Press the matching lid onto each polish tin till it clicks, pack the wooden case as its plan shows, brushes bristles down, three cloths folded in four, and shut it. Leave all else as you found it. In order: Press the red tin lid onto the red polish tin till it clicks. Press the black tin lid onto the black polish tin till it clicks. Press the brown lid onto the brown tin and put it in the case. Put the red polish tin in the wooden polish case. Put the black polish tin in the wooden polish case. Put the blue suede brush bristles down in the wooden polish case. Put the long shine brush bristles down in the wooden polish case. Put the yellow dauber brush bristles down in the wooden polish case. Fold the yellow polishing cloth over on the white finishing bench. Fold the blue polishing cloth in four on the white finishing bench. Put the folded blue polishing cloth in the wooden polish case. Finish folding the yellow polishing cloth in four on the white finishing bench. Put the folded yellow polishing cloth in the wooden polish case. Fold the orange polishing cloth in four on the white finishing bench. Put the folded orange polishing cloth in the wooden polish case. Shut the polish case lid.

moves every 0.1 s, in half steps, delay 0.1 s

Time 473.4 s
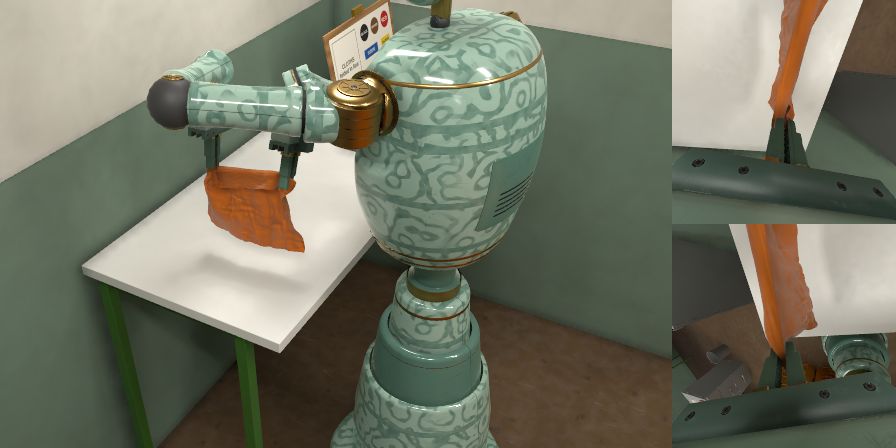C535 R473709584483593467544537582008e529690648 L431709606493599484453483413003e430639544

hold
R505506497 L496506502
R505514497 L497514503
R505526497503498500500 L500526503502498504500
R506538500 L502538504500498506500
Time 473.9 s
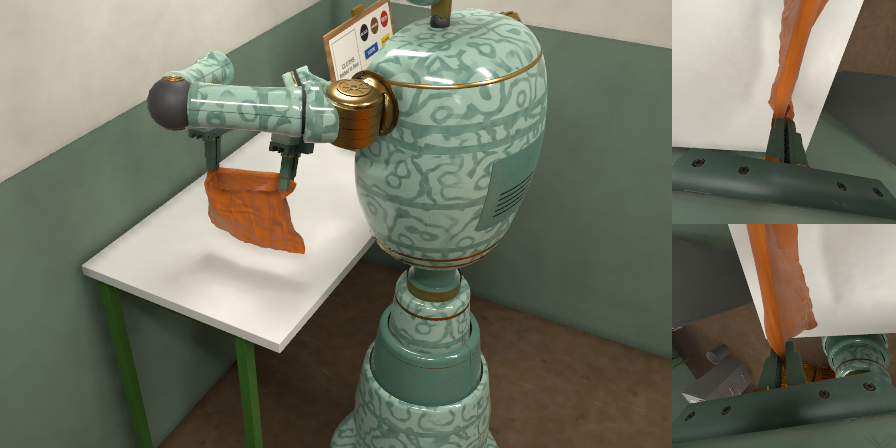C535 R473712584483593468544536582008e530691647 L431712606493599485454483413003e430641545

R509548505503500500500 L505548507
R514554512506500500500 L508554515502500504500
R519554521507498498500 L515552523
R522550527507498498500 L518550528503500503500
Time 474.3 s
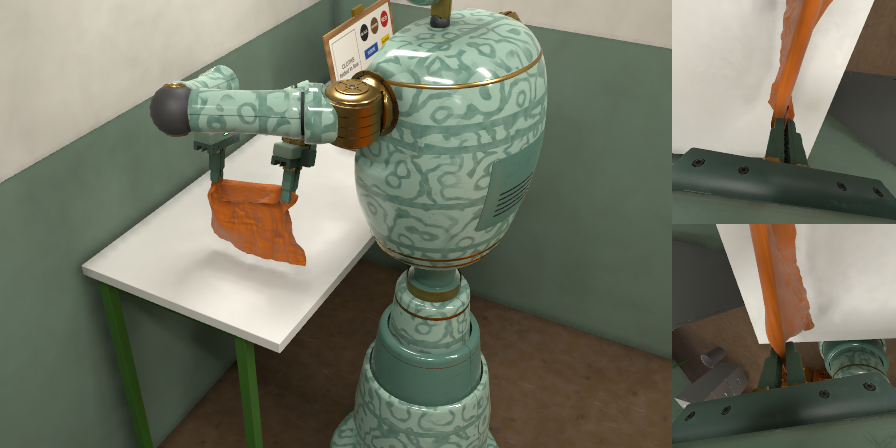C535 R474721586484594470544534583008e534696648 L433721608492598484454482413003e430647549

R527546531507500495500e530526515 L518546534504500501500
R528544532507500495500 L521544537
R527546533508498497500 L521544537
R527546533507498498500 L521544537504500501500
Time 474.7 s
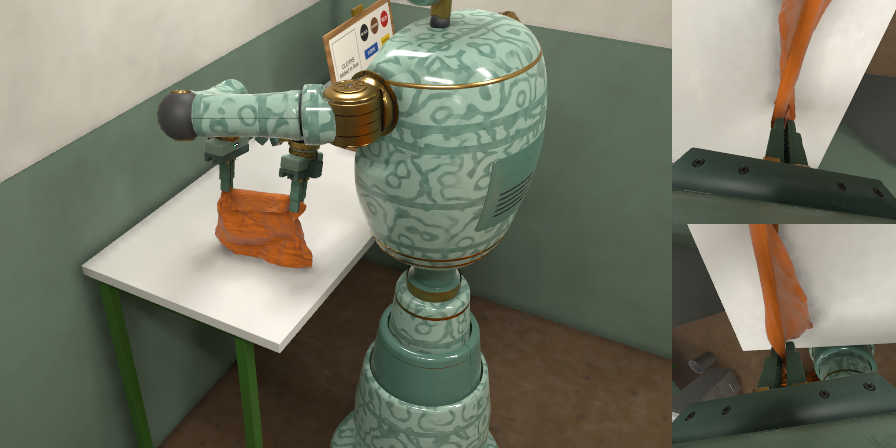C535 R479731593487596475545528585008e540700652 L438731615492599485454483413003e431653557

R530544533507500498500 L521544537
R530544533508500497500 L523542538504500501500
R530544536510498495500 L523542541506500500500
R531542537512498492500 L523542541510500498500
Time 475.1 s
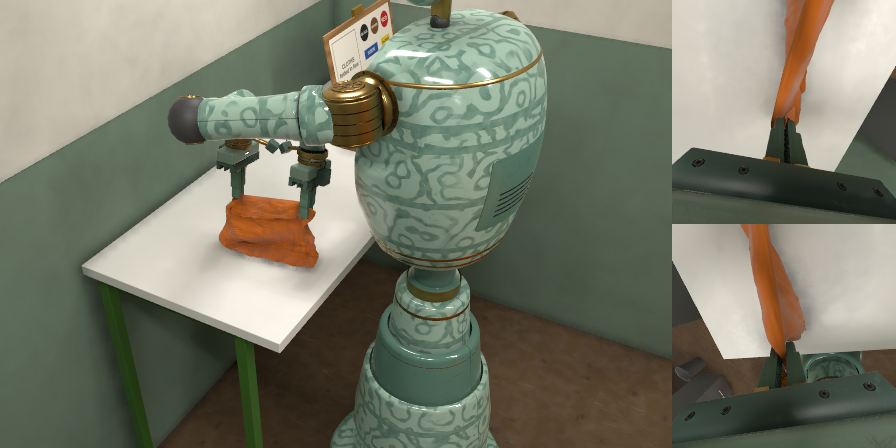C535 R484740600489597480546523586008e546703656 L443740622493599487454485412003e434659564

R532540540516498490500 L525540542516500493500
R533540541519498490500 L525538545522500493500
R535538543520498488500 L526538546523500491500
R535538543520500488500 L528536547525500490500
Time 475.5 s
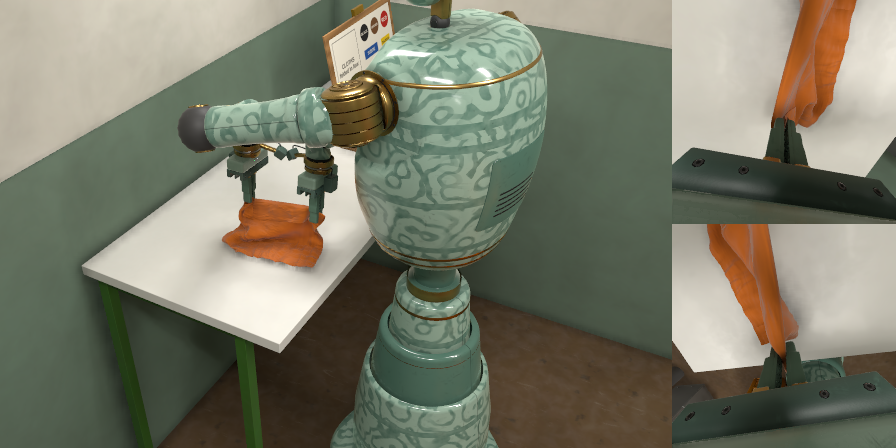C535 R490749610496600493547508588008e548703660 L449749632500600500453500412003e437667567

R536536544522500490500e513504506 L527534549525500490500
R535534545523498488500e513506506 L528532550525500490500
R536530544522498487500 L528528547528500489500
R535526543522498487500 L525524548528498489500e513530498
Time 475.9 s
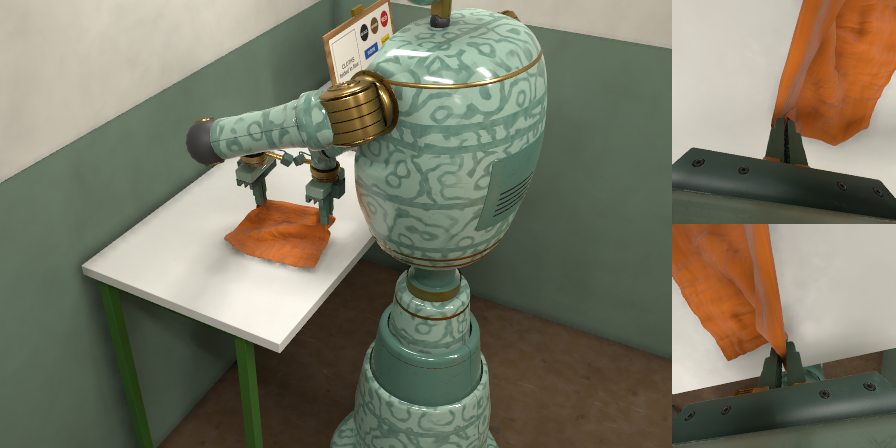C535 R497756620505600509547490588008e550704661 L456756642509598516454518413003e440675567

R532520540520498488500 L523520544525498490500e513526498
R528516535518498492500 L520514538523500491500e511524496
R522512524512500492500 L513510527518500494500
R514506515508500494500 L506506518511500496500
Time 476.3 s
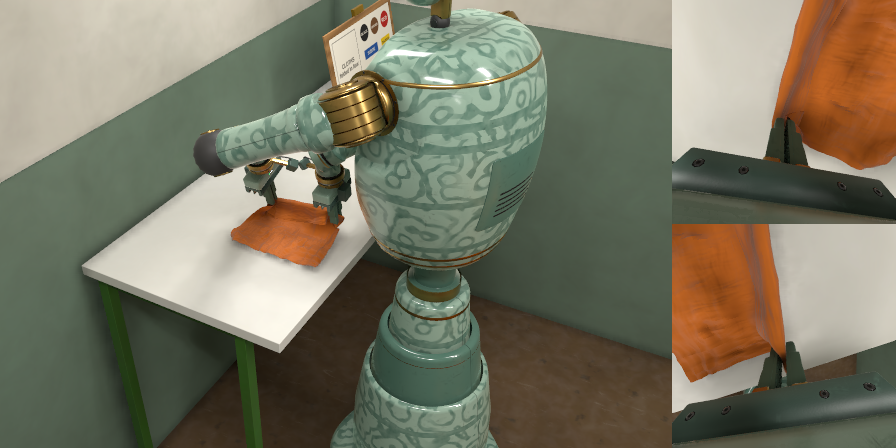C535 R501759627510597520545478586008e551703663 L460759649515594530456533417003e442679567

R509504505 L501502511507498498500
hold
hold
hold
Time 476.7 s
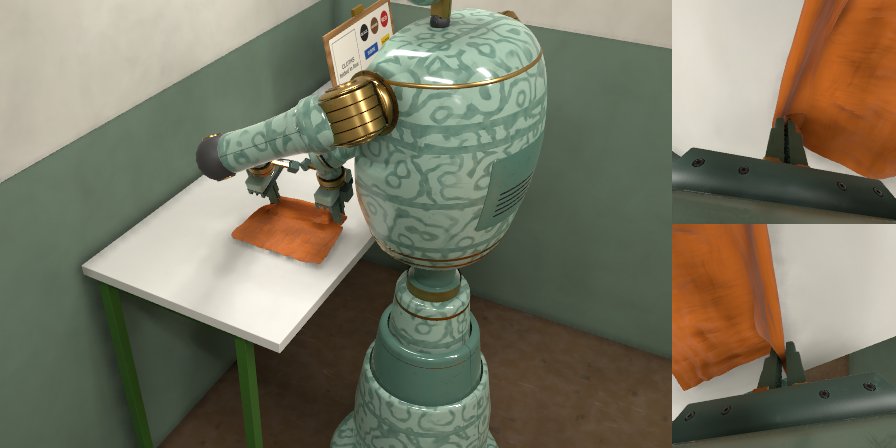C535 R502760629512597522546474585008e551703663 L461760651517593533457537418003e443680567

R504500498 L496498502500504503500
L497498503502508504500
R506500500 L499498504502514507500
R506500500 L498498506503520508500
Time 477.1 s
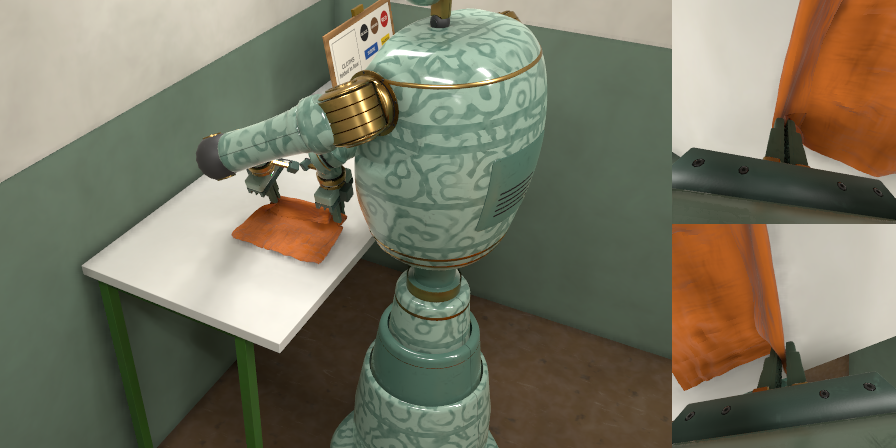C535 R502760629512597522545474585008e551703664 L461760651517593532450536421003e443680567

R506500500 L498496506504526511500
R507500501 L496496507504530514500
R507500501 L496496507504530514500
R506500502 L498496509502532513500
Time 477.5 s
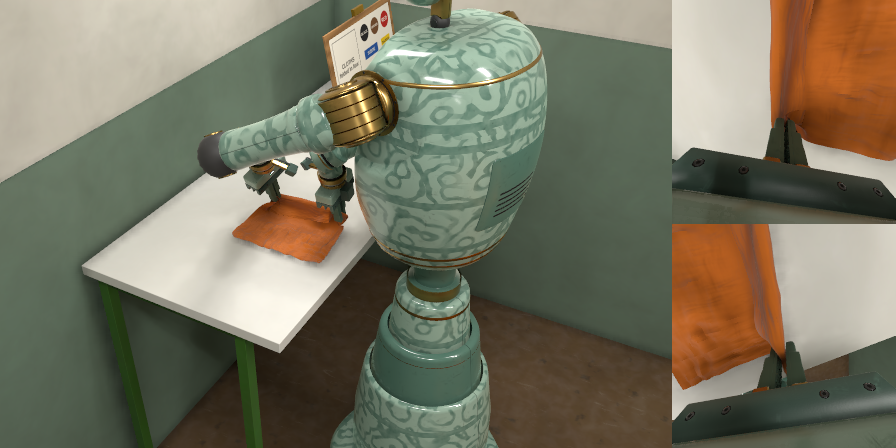C535 R503760630512597522545474585008e551703664 L461759652516594531432533435003e443680569

R506500502 L499496507502532513500
R506500502 L498496506505532512500
R506500502502498501500 L498496506505532512500
R506500502 L499496507502532513500
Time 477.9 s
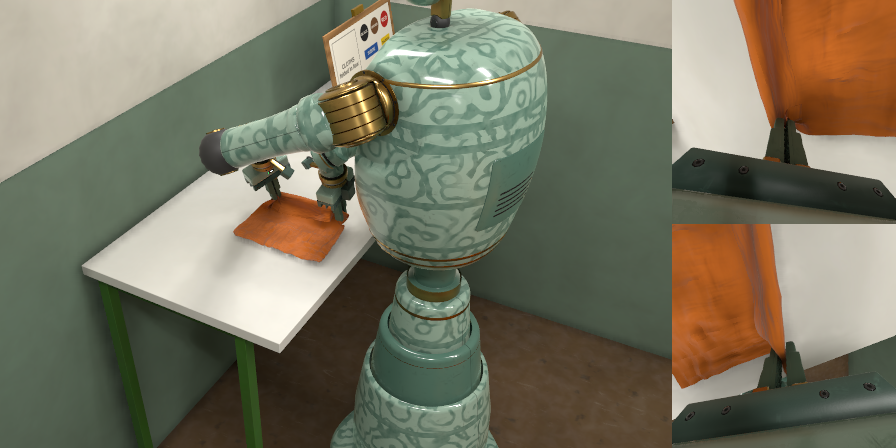C535 R503759631512597523545474585008e552703665 L461759654516594529418529451003e444679571

R506500502 L498498509502532513500
R507500504 L501498508504532514500
R505500504 L499498507505532512500
R505500504 L500498506505530512500
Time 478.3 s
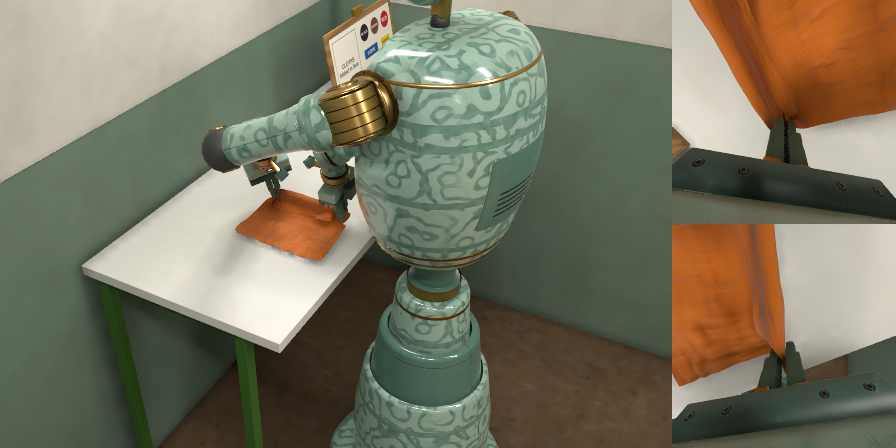C535 R504759632512597523545474586008e553703666 L461758655514595528406522472003e445679573

R505498504 L499498507505530515500
R505498504 L501498508505530515500
R503498505 L501498508505530515500
R503500505 L502500507505530515500
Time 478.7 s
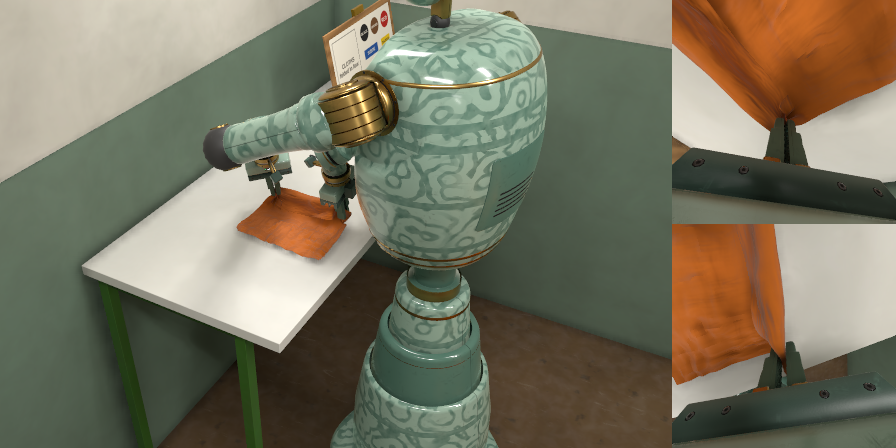C535 R505759633512597523545474586008e554703667 L461758657510595529401511497003e445679574

R503500505 L502500507505530515500
R505500504 L501498508504530514500
R503498503 L501498508504528511500
R503500503 L500498506504524511500
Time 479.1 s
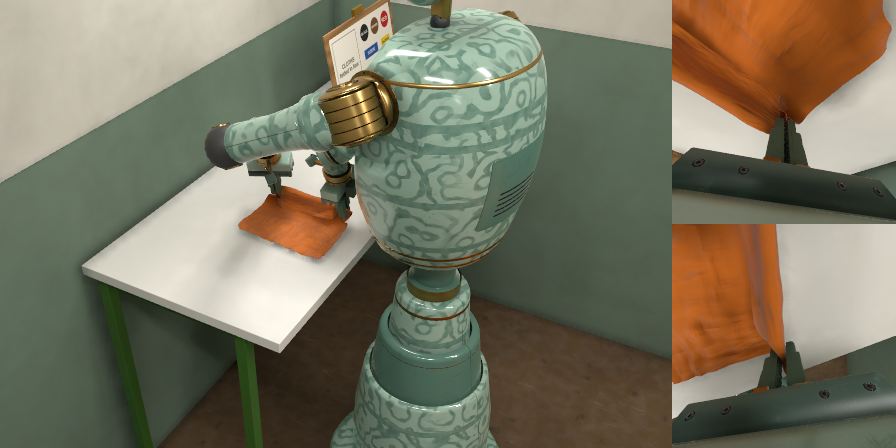C535 R505759634512597523545474586008e554703668 L461758659508595530401503516003e446679576

L500500503503516508500
R502500501 L500498503503510505500
hold
hold
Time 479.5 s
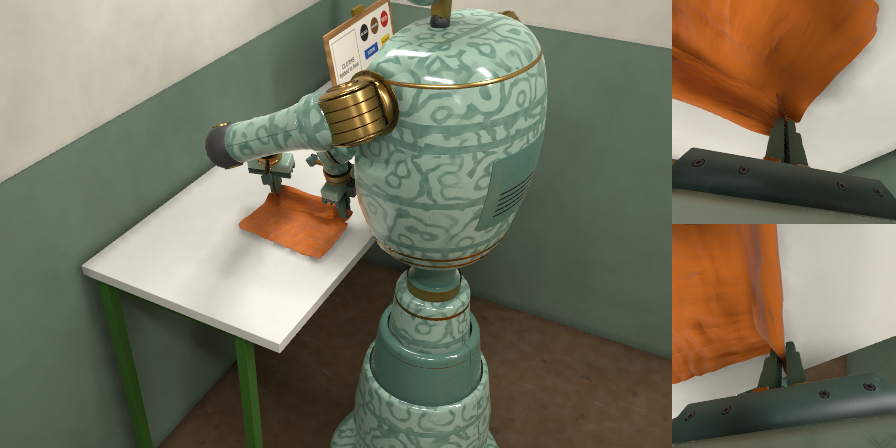C535 R505759634512597523545474586008e555703668 L461758659506595531403498524003e446679576

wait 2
R502500501497500500500 L502500501
R505500504495500503500 L502502504499500502500
R506500508489502507500 L503504508499502502500
R508502512485502508500 L504504511497502503500
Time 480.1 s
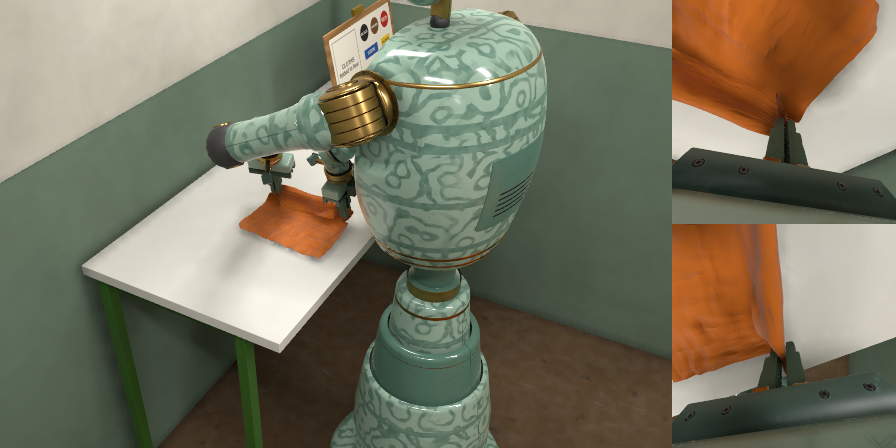C535 R506760635510598519546479586008e558703670 L461758660506595531403498525003e447679577

R511504515481500510500 L504506514497502503500
R513504516477500512500 L504506517498502506500
R511504518476500513500 L506508518
R511504518476500513500 L506506518498500506500
